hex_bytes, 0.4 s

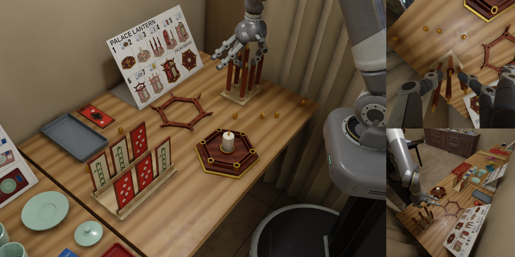R 220 764 1174, 0 100 0, -98 0 -20, 33, tips 0 -29 176, 30 119 162, 0 27 178, -30 125 157. Base. Camera 969, 1 69 72, 100 -2 0

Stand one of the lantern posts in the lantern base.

8017FA9EB7E8803802D748008457FF8008008008007C27FF800800800800800800
